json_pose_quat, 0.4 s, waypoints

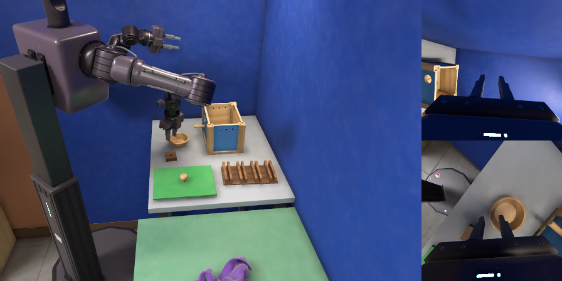R 388 -166 931, 11 21 -97, 99 -2 10, 32. L 543 -78 1315, 83 -49 -25, 21 -13 97, 30. Base. Camera -538 -1111 1766, 66 51 -55, 62 -79 2
{"right": {"position": [0.388, -0.166, 0.931], "rotation": [0.036, -0.706, -0.699, -0.111], "gripper": 0.032}, "left": {"position": [0.543, -0.078, 1.315], "rotation": [0.531, 0.688, 0.389, 0.306], "gripper": 0.030}, "base": [0.000, 0.000, 0.000]}

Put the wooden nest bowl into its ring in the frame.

{"right": {"position": [0.389, -0.165, 0.896], "rotation": [0.036, -0.706, -0.698, -0.111]}, "left": {"position": [0.543, -0.077, 1.315]}}
